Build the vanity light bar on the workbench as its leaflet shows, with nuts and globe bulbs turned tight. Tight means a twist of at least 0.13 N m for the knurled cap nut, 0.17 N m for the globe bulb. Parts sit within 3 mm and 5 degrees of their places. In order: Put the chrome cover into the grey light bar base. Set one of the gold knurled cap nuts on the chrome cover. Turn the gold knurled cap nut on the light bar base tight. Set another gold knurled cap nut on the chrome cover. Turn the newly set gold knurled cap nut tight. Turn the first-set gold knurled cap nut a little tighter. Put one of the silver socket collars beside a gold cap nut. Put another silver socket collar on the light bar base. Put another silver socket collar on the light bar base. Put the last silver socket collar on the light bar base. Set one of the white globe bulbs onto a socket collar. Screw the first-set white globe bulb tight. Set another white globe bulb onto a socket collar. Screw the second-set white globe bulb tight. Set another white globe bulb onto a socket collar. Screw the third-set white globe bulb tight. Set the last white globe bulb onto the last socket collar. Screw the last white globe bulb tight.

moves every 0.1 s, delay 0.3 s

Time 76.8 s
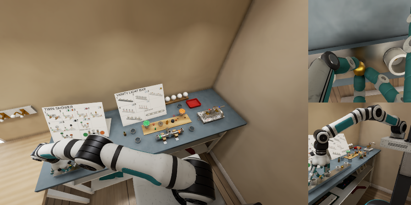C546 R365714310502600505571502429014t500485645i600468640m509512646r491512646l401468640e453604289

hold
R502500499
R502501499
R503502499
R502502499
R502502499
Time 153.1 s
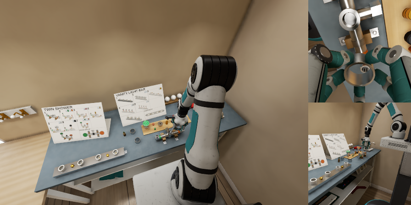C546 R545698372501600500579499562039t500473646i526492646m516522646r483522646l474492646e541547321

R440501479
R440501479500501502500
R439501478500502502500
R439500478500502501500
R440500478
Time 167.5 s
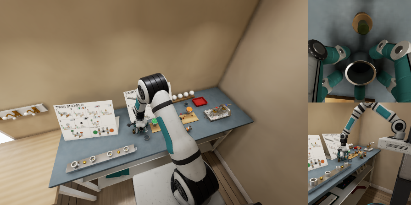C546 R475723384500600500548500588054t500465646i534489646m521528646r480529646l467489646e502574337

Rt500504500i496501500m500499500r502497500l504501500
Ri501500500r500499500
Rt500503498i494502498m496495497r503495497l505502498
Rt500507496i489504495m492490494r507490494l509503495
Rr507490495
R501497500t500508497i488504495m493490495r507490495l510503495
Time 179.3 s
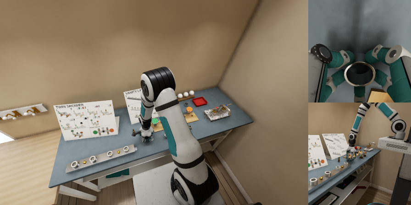C546 R487720364500600500544500590039t500473646i526491646m516523646r483523646l474491645e506564331

R461482484500496500500
R453493481500495500500
R453497478499496500500
R454498476499496500500
R455498475500496501500
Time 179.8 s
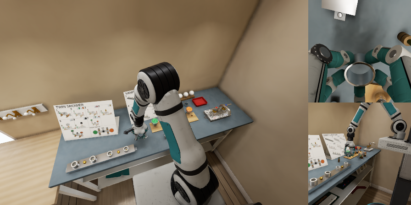C546 R474704359500600501539499592039t500473646i526491646m516523646r483523646l474491645e505553319

R455498474500496501500
R456498473499496501500
R456498472500496501500
R458498471500496501500
R461499470500496501500
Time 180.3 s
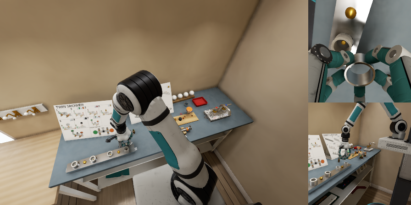C546 R448704346501600500531500595039t500473646i526491646m516523646r483523646l474491645e493556311

R465501473500496501500
R476507480499496500500i486504494m493487494
R486511487499497500500
R495508494
hold
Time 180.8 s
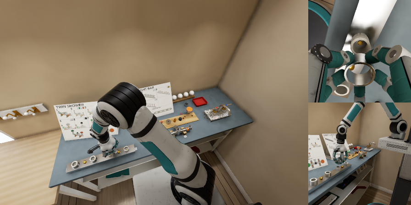C546 R427705331500600500524499597039t500473646i526491646m516523646r483523646l474491645e482559303

R502499500500500501500
hold
R501499499
R500501499
R500502499
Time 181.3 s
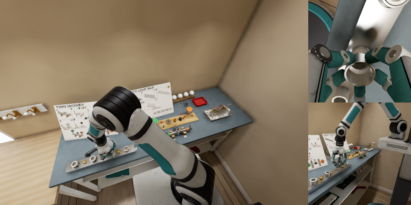C546 R424708329500600500522500598039t500473646i526491646m516522646r484523646l474492645e479562302

R501503499
R502504499
R502504499
R501504500
R501499499r507489495l512503495
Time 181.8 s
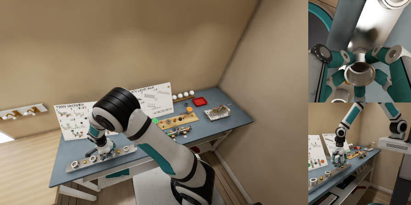C546 R424709328500600500522500598039t500473646i526491646m516522646r484523646l474492645e478563302

hold
hold
hold
hold
hold
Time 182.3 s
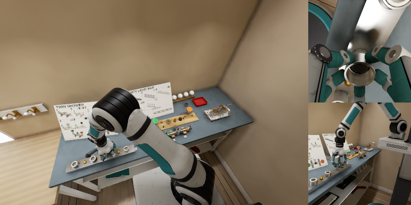C546 R424710328500600500522500598039t500473646i526491646m516522646r484523646l474491645e477564302

hold
R502498500
R502497500
hold
R501498500
R501500500
R501503500
R501504499
R501504499
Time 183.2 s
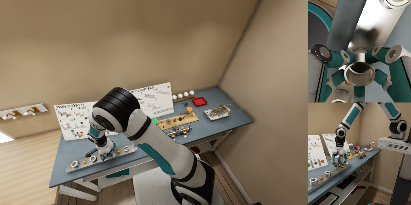C546 R424709329500600500522500598039t500473646i526491646m516522646r483523646l474491645e478564302

R502504499
R502504500
R501504500
R501504499
R501504499
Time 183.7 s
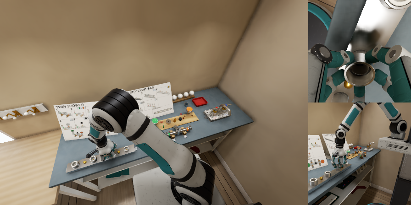C546 R424712329500600500522500598039t500473646i526491646m516522646r483523646l474491645e477565303

R501504499
R501504500
R501504500
R502504499
R502503499
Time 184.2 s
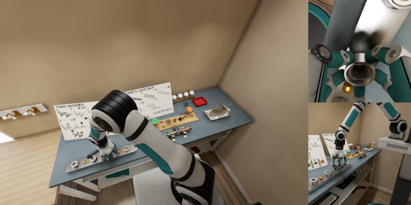C546 R424715329500600500522500598039t500473646i526491646m516522646r483523646l474491645e475567304

R501502499
R501499499
hold
Ri486505493m493487493r508490495l512502495
hold
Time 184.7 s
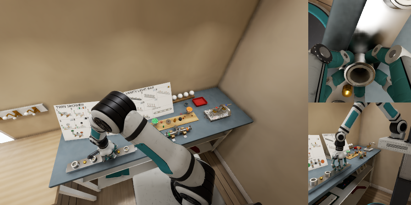C546 R424717329500600500522500598039t500473646i525491646m516523646r483523646l474491645e474568304

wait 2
Rt500505498i493503497m496493497r504495498l506501498
Rt500499500i499500500m500499500r500499500l501500500
Ri501500500m501500500r500501500l499500500
Rm501500500r500501500
R501499500t500499500m500501500r500501500l499500500
Ri501500500m501501500r499501500
Rt500495500i505498500m503504500r497504500l495498500
R502499499t500494500i507498500m504504500r497504500l494498500
Rm503504500
hold
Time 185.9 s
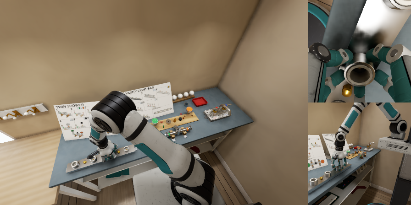C546 R424716329500600500522500598044t500471646i528491646m518525646r482525646l472490646e475568304

R501498499r499501500
R501496500
R501489500
R502478500
R511471507500499500500
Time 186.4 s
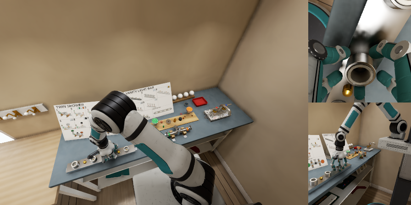C546 R424716329500600500522500598055t500465646i534489646m521529646r479529647l466489646e475568304

R525470521500497500500
R537477534500494500500
R544487540500489500500
R547494542500486500500
R547496542500485499500
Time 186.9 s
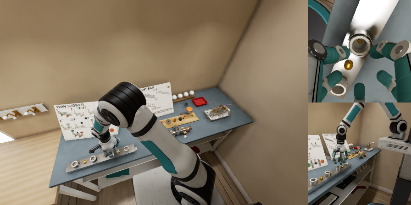C546 R431704335500600500519500598055t500465646i534489646m521529647r479529647l466489646e482560304

R547496542501484499500
R547495542501484500500
R548495542500485500500
R548496543500485499500
R547496543501484499500
